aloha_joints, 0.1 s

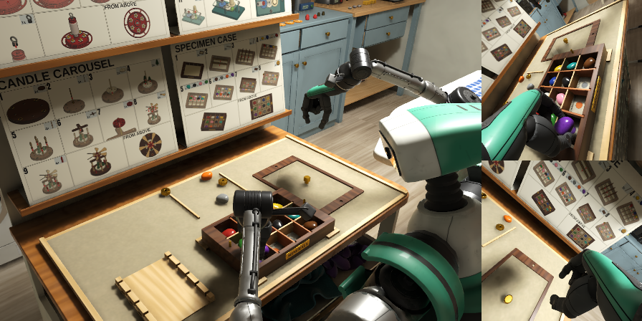R joints 140 56 -86 105 85 -88 49, 580 -202 184, 2 1 -100, 100 0 2, 19, tips 15 23 124, 15 71 125, 6 43 74, -9 40 66, -21 39 59. L joints 128 90 -86 137 107 -68 0, 424 202 56, -1 0 -100, -65 76 1, 14, tips 15 -26 124, 15 -65 125, 6 -45 63, -10 -43 56, -22 -42 51. Torso joints 82. Base. Camera -51 763 709, 60 -62 -50, -72 -70 1
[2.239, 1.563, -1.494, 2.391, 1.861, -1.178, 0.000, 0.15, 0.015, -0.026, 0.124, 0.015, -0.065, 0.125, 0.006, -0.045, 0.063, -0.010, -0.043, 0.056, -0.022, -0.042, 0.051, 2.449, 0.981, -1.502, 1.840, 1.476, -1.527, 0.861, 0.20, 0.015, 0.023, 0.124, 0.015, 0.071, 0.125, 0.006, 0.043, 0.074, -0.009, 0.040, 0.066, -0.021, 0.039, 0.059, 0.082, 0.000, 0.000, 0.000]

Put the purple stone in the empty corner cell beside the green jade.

[2.217, 1.582, -1.506, 2.406, 1.840, -1.149, -0.022, 0.00, 0.016, -0.037, 0.121, 0.017, -0.054, 0.122, 0.006, -0.045, 0.063, -0.010, -0.043, 0.056, -0.021, -0.041, 0.052, 2.449, 0.981, -1.503, 1.840, 1.476, -1.527, 0.861, 0.20, 0.015, 0.023, 0.124, 0.015, 0.071, 0.125, 0.006, 0.043, 0.074, -0.009, 0.040, 0.065, -0.021, 0.039, 0.059, 0.082, 0.000, 0.000, 0.000]
